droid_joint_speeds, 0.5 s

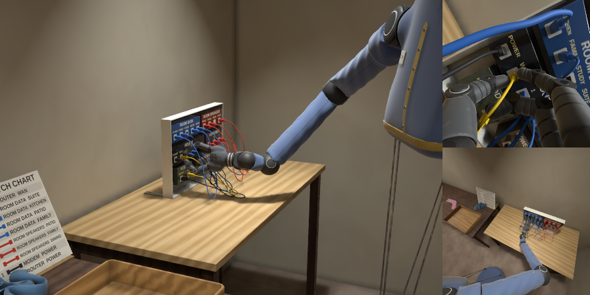R joints 18 63 -63 86 55 -25 92, 813 -709 988, 93 -36 -1, -16 -43 89, 0, tips 0 -23 169, 15 10 172, -15 -25 119. Torso joints 921. Base. Camera 765 1569 1573, -4 -97 -23, -100 4 0

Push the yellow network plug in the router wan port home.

[0.00, 0.00, 0.00, 0.00, 0.00, 0.00, 0.00, 0.92, 0.000, 0.001, -0.002, 0.000, -0.017, 0.001, 0.000, 0.000, 0.000, 0.000, 0.000, 0.000, 0.000]
